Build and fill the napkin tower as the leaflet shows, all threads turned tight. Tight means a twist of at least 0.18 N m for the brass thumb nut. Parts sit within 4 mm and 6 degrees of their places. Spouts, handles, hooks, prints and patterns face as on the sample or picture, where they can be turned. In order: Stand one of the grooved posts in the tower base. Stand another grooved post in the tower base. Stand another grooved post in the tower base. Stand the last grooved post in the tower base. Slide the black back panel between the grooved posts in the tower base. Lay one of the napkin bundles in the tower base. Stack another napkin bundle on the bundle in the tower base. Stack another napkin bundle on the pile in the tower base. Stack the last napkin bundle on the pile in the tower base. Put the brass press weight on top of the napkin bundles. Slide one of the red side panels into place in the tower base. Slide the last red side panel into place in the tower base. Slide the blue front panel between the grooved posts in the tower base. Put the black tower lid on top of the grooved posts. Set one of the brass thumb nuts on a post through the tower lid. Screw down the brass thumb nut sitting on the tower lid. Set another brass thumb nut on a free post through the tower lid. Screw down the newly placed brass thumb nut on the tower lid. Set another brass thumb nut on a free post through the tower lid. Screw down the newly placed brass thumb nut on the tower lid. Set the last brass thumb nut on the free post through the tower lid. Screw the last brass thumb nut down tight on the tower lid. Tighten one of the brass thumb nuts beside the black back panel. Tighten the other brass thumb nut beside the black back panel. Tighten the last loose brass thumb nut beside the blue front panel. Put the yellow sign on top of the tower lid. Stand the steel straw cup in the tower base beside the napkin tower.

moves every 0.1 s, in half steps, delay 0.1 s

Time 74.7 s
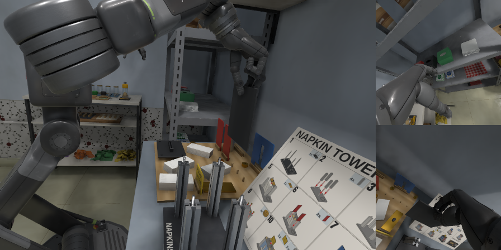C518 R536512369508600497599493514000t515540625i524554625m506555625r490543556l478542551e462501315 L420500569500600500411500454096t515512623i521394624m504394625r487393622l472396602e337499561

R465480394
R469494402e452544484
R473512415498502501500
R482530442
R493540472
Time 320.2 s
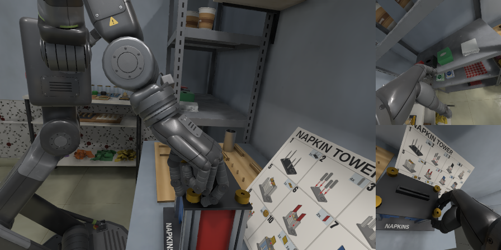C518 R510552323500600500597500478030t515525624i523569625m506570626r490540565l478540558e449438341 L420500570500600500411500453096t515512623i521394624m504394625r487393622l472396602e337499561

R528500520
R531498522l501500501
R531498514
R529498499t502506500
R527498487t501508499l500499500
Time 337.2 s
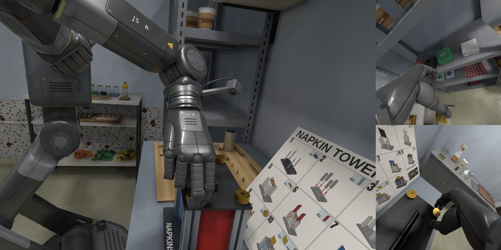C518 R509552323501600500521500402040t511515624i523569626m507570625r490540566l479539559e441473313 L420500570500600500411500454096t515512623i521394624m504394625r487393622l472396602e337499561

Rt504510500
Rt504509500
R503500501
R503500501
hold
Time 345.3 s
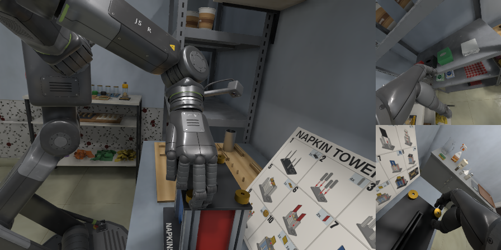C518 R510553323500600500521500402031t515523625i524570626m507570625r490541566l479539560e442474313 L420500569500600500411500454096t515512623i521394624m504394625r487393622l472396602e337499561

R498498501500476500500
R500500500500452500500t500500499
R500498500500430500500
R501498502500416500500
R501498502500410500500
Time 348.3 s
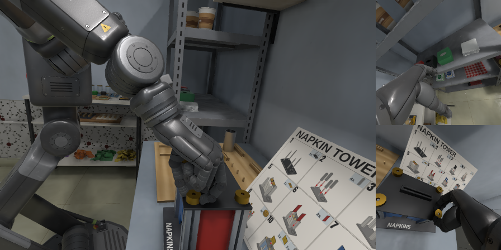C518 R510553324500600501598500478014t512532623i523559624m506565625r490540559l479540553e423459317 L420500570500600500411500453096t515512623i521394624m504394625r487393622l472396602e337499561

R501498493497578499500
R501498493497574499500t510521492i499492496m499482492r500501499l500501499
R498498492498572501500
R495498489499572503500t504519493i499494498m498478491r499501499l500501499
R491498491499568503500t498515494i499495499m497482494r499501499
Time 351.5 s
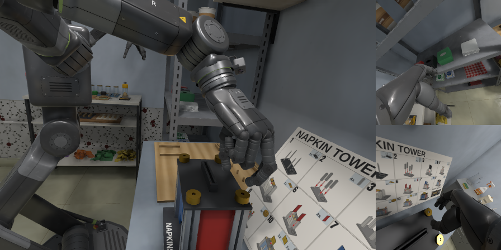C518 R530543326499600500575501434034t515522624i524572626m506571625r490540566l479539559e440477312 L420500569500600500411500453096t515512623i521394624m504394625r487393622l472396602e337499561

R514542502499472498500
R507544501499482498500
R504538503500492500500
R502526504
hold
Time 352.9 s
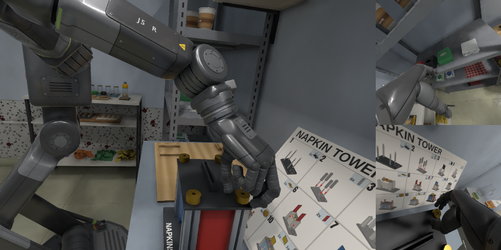C518 R531553326500600500584500445034t515522624i524572626m506571625r490540566l479539559e442478311 L420500569500600500411500453096t515512623i521394624m504394625r487393622l472396602e337499561

R501498502500496500500i500498499
R501498502500478500500t501502500i500497499m500499500
R501500502500456500500t501510498i500494499m500496499r500500499l500500499
R501500502500440500500t500502500i500499500m500499500r500500501l501500500
R500500500500436500500t501509498i499496499m500495499r500500498l500500499
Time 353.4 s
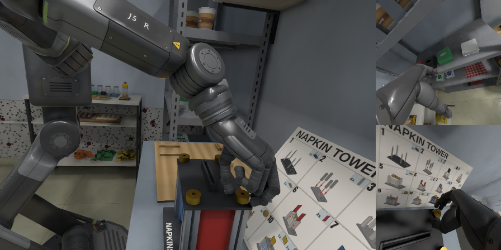C518 R531553326499600500595500469025t515528623i524567625m506569624r490540566l479539559e438475312 L420500569500600500411500454096t515512623i521394624m504394625r487393622l472396602e337499561

R502498499500434500500t500497501i500502501m500501501r500500501l500500501
R504498498500436500500m500501501
R504498498500438500500t499495501r500500501e485548483
R503500501500438500500
R501500502500430500500
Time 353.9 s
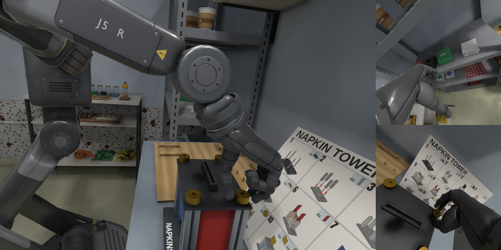C518 R531552325500600500597500524029t515525624i524569626m506569626r490540566l478539560e435482309 L420500569500600500411500454096t515512623i521394624m504394625r487393622l472396602e337499561

R501500502500424500500t500501500i500498500m500499500
R502498504500424500500t500505500i500494500m500495500
R503498505500432500500i500494500
R502498504500452500500t500505500i500494500m500494500
Rt500499500i500494500m500494500
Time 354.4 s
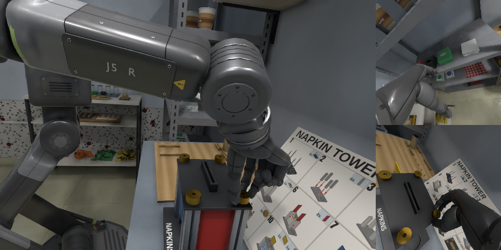C518 R531553326500600500568500574020t515528625i524563626m506564626r490540566l478539560e442493309 L420500569500600500411500454096t515512623i521394624m504394625r487393622l472396602e337499561

Ri500494500m500494500
Rt500506498i500496498m500497498
R500500500498518501500t501519495i499493497m500493496r500500497l501500498
R500500500498544501500t502529490i498489495m499489494
R500498500498564501500t502529489i497487495m499487494r500500497l501500497
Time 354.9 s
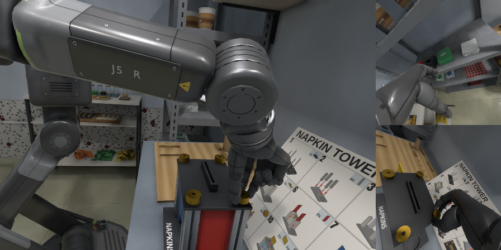C518 R531553326499600500576501565016t515530624i524560625m507562625r490540564l479539558e440491308 L420500569500600500411500453096t515512623i521394624m504394625r487393622l472396602e337499561

R500498500500574500500i497486495m499486494r500500497l501500497
R502498499499576498500m499485493r500500497e476448505
R502498499499572498500t504526490m499484493r500500497l500500498
R502498499500566500500t505526490r500500497l500500498
R500500500500564500500e509456513
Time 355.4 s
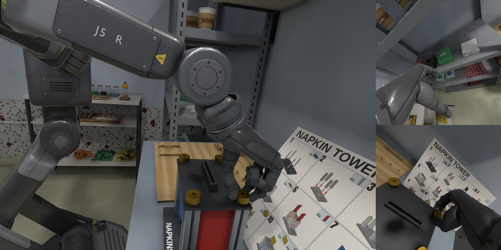C518 R531553326500600500599500514015t513531624i524559625m506564626r490540560l479539555e435481309 L420500570500600500411500453096t515512623i521394624m504394625r487393622l472396602e337499561

R500500500498568501500t507527490r500501497l500501498e512484507
R500498500498572501500
R499498498498574501500t510526490m499482492l500501498
R498498496498574501500
R498498496498574501500t512526490r500501499l500501499
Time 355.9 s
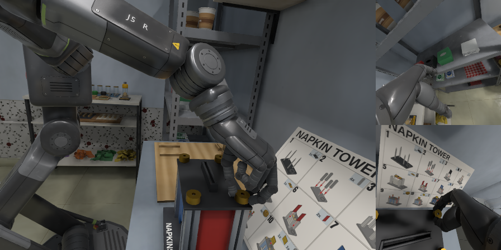C518 R532553327500600500590500456015t510532623i524557625m507565626r490541557l479540552e439477311 L420500569500600500411500453096t515512623i521394624m504394625r487393622l472396602e337499561

R498498496498572501500
R497498499498570501500t514526490i497490496m498480491r499501499l500501499
R497498499498566501500t516526490r499501499
R496498497499562503500
R495498498499558503500t518526490i497489496r500501500
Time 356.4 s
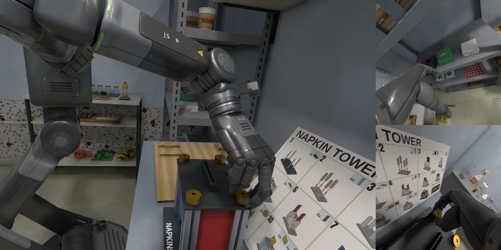C518 R533553327501600500546500411012t514533623i524556624m505566626r490542556l478542551e452487313 L421500569500600500411500453096t515512623i521394624m504394625r487393622l472396602e337499561

R492498497499544503500t511524490i498491496m500479490r500501500
R488498499499526503500t499514494i498491496m500476488
Rt493514494m500483493
Ri498489496
Rm502486494
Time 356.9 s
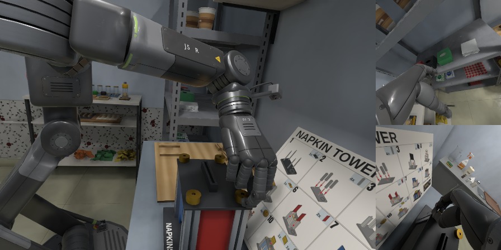C518 R533553325501600499527499404000t526548618i523554624m506561625r490543556l478542551e456491314 L421500569500600500411500454096t515512623i521394624m504394625r487393622l472396602e337499561

Rt493509496
Rt492502499i499493497m499490495r500499502l500499501
R488500508502498504500t492487504i500505500m499499498r500497503l501499503
Rt490476506i501511500m500507499r500498508l501497506
Rt489473507i501512501m500508500r500499505l501499505
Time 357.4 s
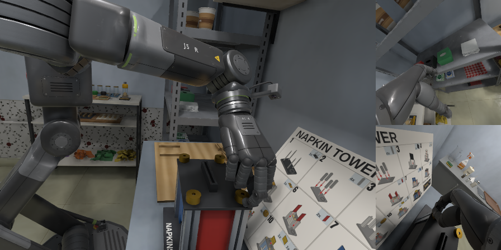C518 R533552325501600500527499404000t526549618i524557624m506563625r490541558l478541553e456491314 L421500569500600500411500454096t515512623i521394624m504394625r487393622l472396602e337499561

R489502505t487470507i500511501m500507500r500500503l500499503
Rt486467506i499505500m500503500r500500502l500500502
Rt486477501i499502500r500500502
Rt498499500m500499500r500500502l501500502
Rt502508499r500500502
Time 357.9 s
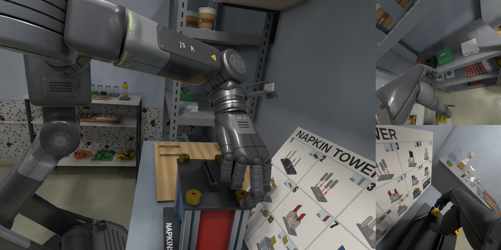C518 R531552326500600500527500404041t511513624i523569625m506570625r490540564l478539558e456490314 L420500569500600500411500454096t515512623i521394624m504394625r487393622l472396602e337499561

Rt504510500l500500501
R501500502500498500500l500500501
R501498502500478500500t501503500
R501498502500456500500
R500498500500432500500
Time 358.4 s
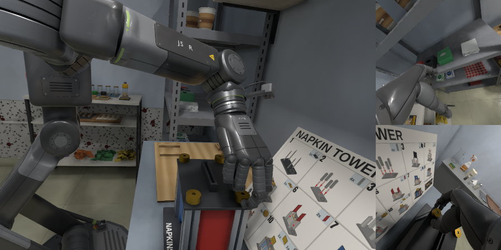C518 R532553326500600500541500409030t515524624i523569625m506569625r490540566l479539560e453487313 L420500569500600500411500454096t515512623i521394624m504394625r487393622l472396602e337499561

R500498500500416500500e437454489
R500498500500410500500
R501498502500408500500
R501498502500414500500
R501498502502424499500
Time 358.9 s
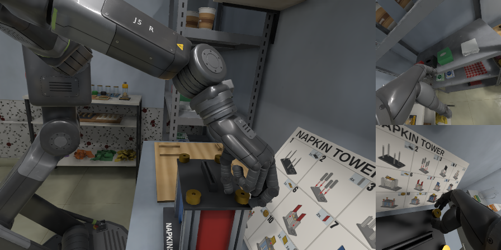C518 R531553326499600500593501463030t515524624i523569625m506569625r490540566l479539560e439477311 L420500569500600500411500454096t515512623i521394624m504394625r487393622l472396602e337499561

R502500499502432499500
R502498499500434500500
R503498496500436500500
R502498499500438500500t500503500i500497500m500496500e489556483
R501500502500440500500t500504500i500495500m500495500
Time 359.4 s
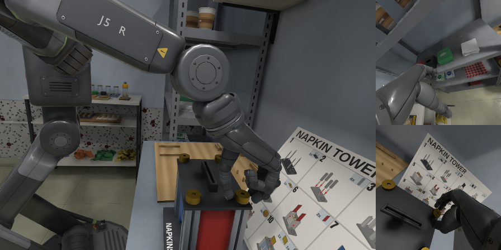C518 R531553325499600500598501520029t515525624i523569625m506569625r490540566l479539560e435481309 L420500569500600500411500454096t515512623i521394624m504394625r487393622l472396602e337499561

R502500504500446500500t500504500m500495500
R502498504500468500500t500504500i500495500m500498500
R502498504t500504500i500495500m500501500
Rt500499500i500495500
R501498502500508500500t500502500i500499500m500499500
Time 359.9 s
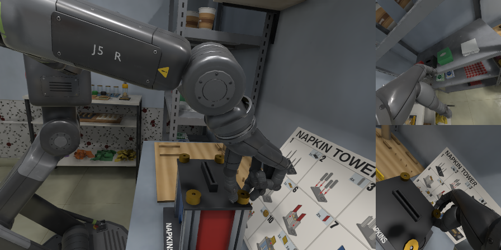C518 R531553326500600500590500543020t515529625i524563626m506566625r490540566l479539560e436487308 L420500569500600500411500454096t515512623i521394624m504394625r487393622l472396602e337499561

R501500502498534501500t501513497i499494498m500493498r500500498l500500498
R500500500498556501500t503524492i498490496m499488496r500500497l501500497
R501498502499564498500t503524491i498489495m499488495e498444514
R501498502500564500500t505524491i498488496m499487495r500500497l501501497
R501498502500566500500t507525490i498488495m500486494r500500497e508478507
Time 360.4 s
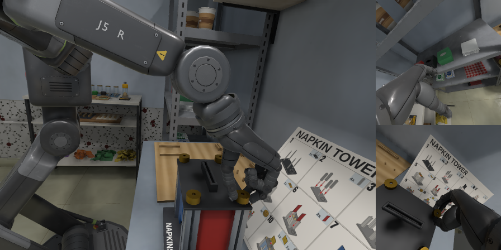C518 R531553326500600500600500507015t511532623i524561625m506565625r490540563l479539557e435479310 L420500570500600500411500453096t515512623i521394624m504394625r487393622l472396602e337499561

R503498501500570500500t510524491m500485494l500500498
R504498498499574498500i497489496r500500497l500500498
R504496498499576498500t515524491m499484493l500500498
R501496497500574500500t518524491r500501497l500501498
R500496496500572500500t521524490i497493497m499483492l500501498
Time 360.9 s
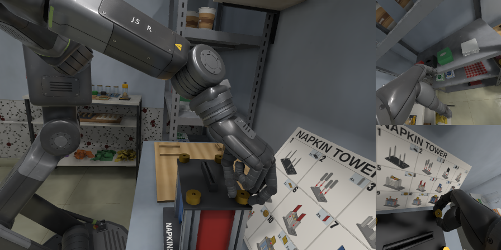C518 R532553327500600500583500444013t503534622i524556624m506566626r490540559l479540553e442479311 L420500570500600500411500453096t515512623i521394624m504394625r487393622l472396602e337499561

R499496494498572501500t523525490m499482492r500501498
R496498493499568503500t513523491r500501498l500501499
R492498493499566503500t496516494i499493498m499483494l500501499
R487498497501560502500t493507497r500501499
R486500503499552503500t494507497i499491497m499485494r499502499
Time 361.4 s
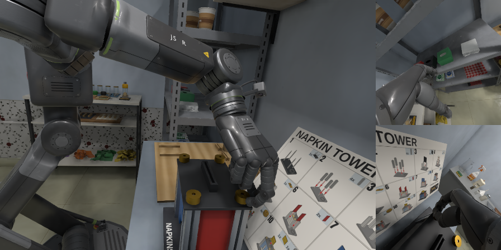C518 R534552326501600500544499410000t525550618i522555624m507563625r490542556l478542551e451486312 L421500569500600500411500454096t515512623i521394624m504394625r487393622l472396602e337499561

R486500503500532504500t494509496i499490496
Rm498484493
Rt493510496
hold
Rm500484493
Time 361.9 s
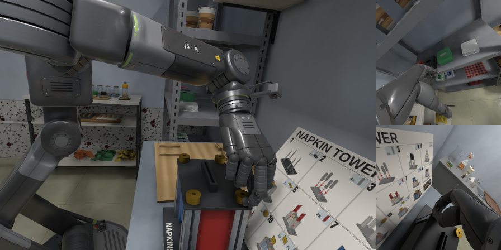C518 R533552326501600499527499404000t526549619i524556625m505563625r489543556l478542551e456491314 L421500569500600500411500453096t515512623i521394624m504394625r487393622l472396602e337499561

Rt493507497i498491496m500486494r500500501l500500501
Rt493494502i499500499m500495497r501498503
R489500505t490479505i501511500m500505499r501497505l501498504
R489498505t490473506i501512501m500508500r500498509l501498507
Rt488469506i501512501m500509500l501498506
R489502505t486470505i499506501
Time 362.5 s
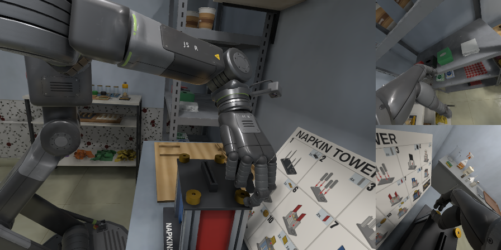C518 R532552326501600500527499404018t523534622i525567625m506568625r490540563l479540557e456491314 L421500569500600500411500454096t515512623i521394624m504394625r487393622l472396602e337499561

R497488504501498502500t492487501i499503500m500502500l500500502
R502468504501496502500t498501500
R503454510500488500500t502506500
R500448522500474500500t502506500m500499500
R496456538500466500500
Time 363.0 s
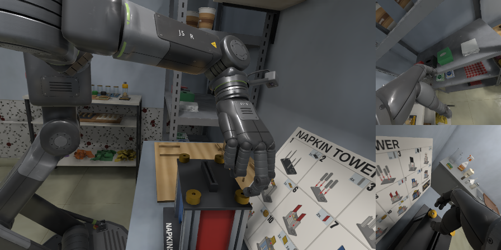C518 R531544328500600500535500406036t514521625i524571625m506572625r490541566l478539559e454488313 L420500569500600500411500454096t515512623i521394624m504394625r487393622l472396602e337499561

R493476553500462500500e484496495
R494496563500462500500
R494506570500462500500
R494512574501462502500
R492512573501462502500
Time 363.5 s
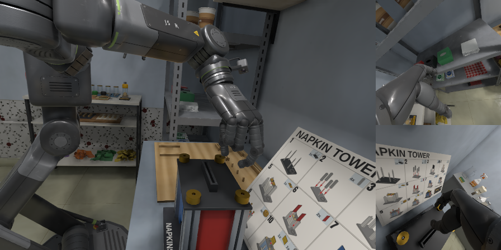C518 R529542344500600499564500424034t515522625i524571625m506571625r490541566l478539559e452488312 L420500569500600500411500453096t515512623i521394624m504394625r487393622l472396602e337499561

R492512573500462500500
R492512573502462499500
R494518565503466501500
R495528549501470502500
R498536528500480500500
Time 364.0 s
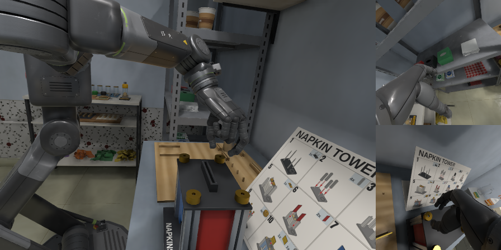C518 R527547360500600500585500447034t515522625i524571625m506571625r490541566l478539559e455490313 L420500569500600500411500453096t515512623i521394624m504394625r487393622l472396602e337499561

R501536511
R504524503
R503512501
hold
hold
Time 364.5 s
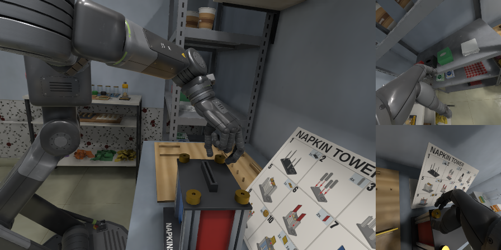C518 R527552362500600500587500451034t515522625i524571625m506571625r490541566l478539559e456491313 L420500569500600500411500454096t515512623i521394624m504394625r487393622l472396602e337499561

hold
R500500500t501503500i500499500m500499500
Rt501510498i499495499m500496499r500500499l501500499
R500500500t501504499i500498500m500499500r500499500l501500500
Rt501510498i499495499m500495499r500500498l500500499
R500498500500488500500t499496501i500501501m500501501r500500501l500500501
R501498502500464500500
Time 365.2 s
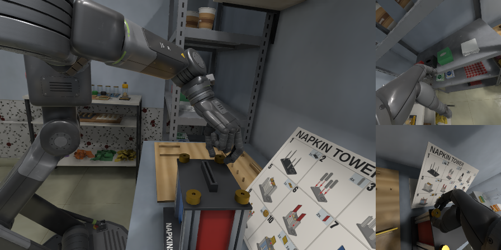C518 R527552362500600500588500453022t516530623i523567625m506568625r490540565l479539559e455490313 L420500569500600500411500453096t515512623i521394624m504394625r487393622l472396602e337499561

R500500500500440500500t499494501
R500500500500420500500
R500498500501412502500
R502498499500418500500
R504498500502430499500
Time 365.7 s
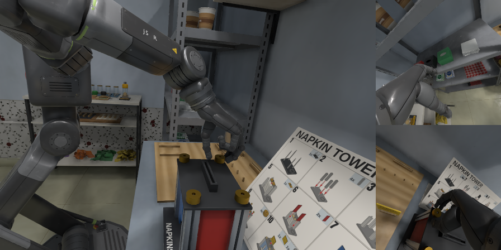C518 R526552362499600499599501516030t515524624i523569626m506570625r490540566l479539560e444479312 L420500569500600500411500453096t515512623i521394624m504394625r487393622l472396602e337499561

R504498500502436499500
R505498497500438500500
R504498498499438498500e499542489
R503500501500436500500
R502500504500434500500t500504500i500495500m500496500
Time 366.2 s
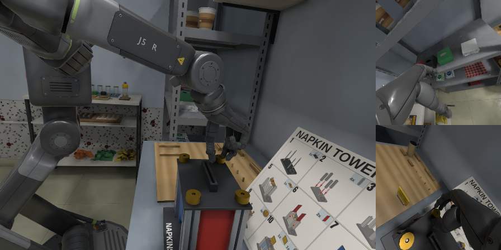C518 R527552361500600500579500561030t515524624i523569626m506570626r490540566l479539560e443481311 L420500569500600500411500454096t515512623i521394624m504394625r487393622l472396602e337499561

R501500502500436500500t500506500i500493500m500495500
R502498504500444500500i500493500m500494500
R502498504500466500500t500505500m500494500
R501500502t500501499i500497499m500499499
Rt501512496i499493497m500495497r500500498l500500498
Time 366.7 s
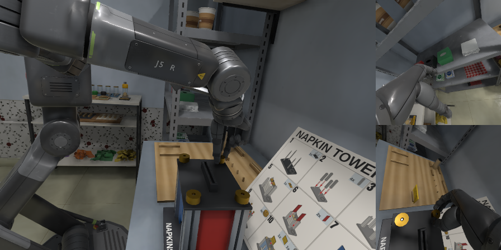C518 R527552361500600500546500589020t515528625i524563626m506564626r490540566l479539560e448490311 L420500569500600500411500453096t515512623i521394624m504394625r487393622l472396602e337499561

R500500500500506500500t502523492i498489496m499491495r500500497
R501498502500530500500t503528489i498486495m499487494l501500497
R503498501500554500500t503527490r500500497
R503498501500566500500r500500497l501501497
R503498501500568500500
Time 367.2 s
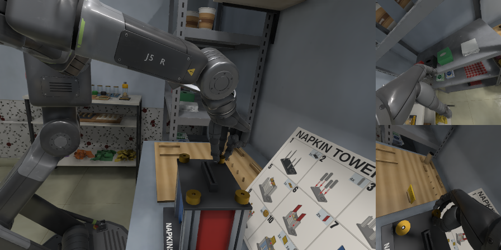C518 R526552361500600500571500571015t512531623i524560625m505564625r490540562l479540556e444485310 L420500569500600500411500454096t515512623i521394624m504394625r487393622l472396602e337499561

R503498501500568500500m500487495r500500497l500500498
R503498501500564500500t507525490l500500498
R502498499500564500500t509526490r500501497l500500498
R502498499500564500500
R502498499500566500500t512525491m500485494r500501498l500501498
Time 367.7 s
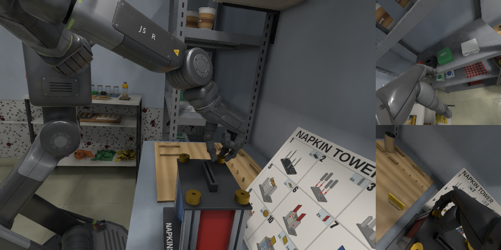C518 R526552362500600500596500527015t509532623i525560625m506565625r490541559l479540553e443476312 L420500570500600500411500453096t515512623i521394624m504394625r487393622l472396602e337499561

R504498498500570500500
R504498498500572500500t514525490r500501498
R502498499500572500500
R501498497500568500500t516526490m498484493r500501499l500501499
R501498497500562500500
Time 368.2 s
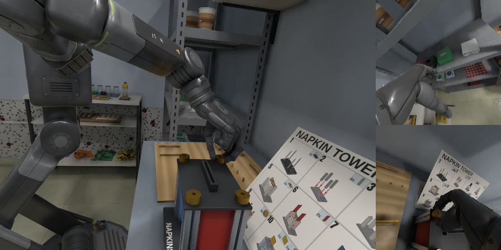C518 R527552362501600500593500463015t507532623i525560625m507565626r490542556l478541551e452485313 L420500570500600500411500453096t515512623i521394624m504394625r487393622l472396602e337499561

R500498500498558501500t518526490i496487495r499501499
R499498498499550503500
R498498496499530503500
Rt503520492i498491496m499481491
R489500496499504503500t493509497i499491497m499485494
